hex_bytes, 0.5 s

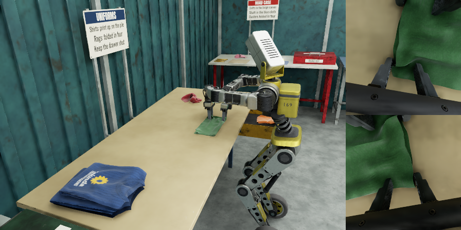R 332 787 1855, -7 100 0, 39 3 92, 42. L 238 786 1895, 4 100 -5, -40 -3 -92, 42. Base. Camera 1620, -2 37 93, 100 5 0

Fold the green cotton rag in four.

8087D180E8017EF801B127FE83F80B80F803808AFA800800800
